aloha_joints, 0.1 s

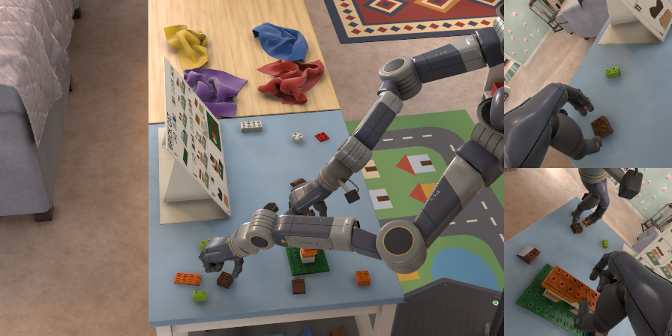R joints -20 63 -81 57 31 -59 59, 479 238 847, 0 1 -100, 87 48 0, 23, tips 17 21 107, 16 73 108, 7 44 69, -10 41 60, -22 40 55. L joints 52 62 -82 49 70 -41 -13, 632 406 811, 0 0 -100, -99 12 0, 43, tips 15 -18 124, 24 -76 125, 6 -75 125, -10 -40 66, -22 -39 59. Torso joints 603. Base. Camera 182 1436 2138, 26 -70 -66, -94 -33 -1
[0.901, 1.074, -1.424, 0.848, 1.225, -0.717, -0.230, 0.44, 0.015, -0.018, 0.124, 0.024, -0.076, 0.125, 0.006, -0.075, 0.125, -0.010, -0.040, 0.066, -0.022, -0.039, 0.059, -0.342, 1.094, -1.411, 1.002, 0.548, -1.027, 1.023, 0.24, 0.017, 0.021, 0.107, 0.016, 0.073, 0.108, 0.007, 0.044, 0.069, -0.010, 0.041, 0.060, -0.022, 0.040, 0.055, 0.603, 0.000, 0.000, 0.000]

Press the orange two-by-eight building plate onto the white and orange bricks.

[0.901, 1.074, -1.424, 0.849, 1.225, -0.717, -0.229, 0.44, 0.015, -0.017, 0.124, 0.023, -0.076, 0.125, 0.006, -0.076, 0.125, -0.010, -0.040, 0.066, -0.022, -0.039, 0.059, -0.343, 1.094, -1.412, 1.001, 0.548, -1.027, 1.023, 0.19, 0.018, 0.025, 0.107, 0.017, 0.068, 0.108, 0.007, 0.044, 0.073, -0.010, 0.040, 0.066, -0.022, 0.039, 0.060, 0.603, 0.000, 0.000, 0.000]
